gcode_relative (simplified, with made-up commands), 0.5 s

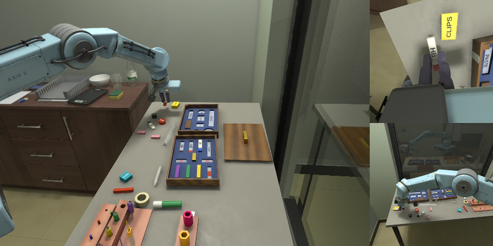R 801 150 54, 23 18 -96, 64 -77 1, 11. Camera 241 -637 486, 56 66 -50, 74 -67 -6

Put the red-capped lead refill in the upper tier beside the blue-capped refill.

G91 G1 X-46.1 Y-102.6 Z11.3 A0.1 B0.3 C1.5 S8.4
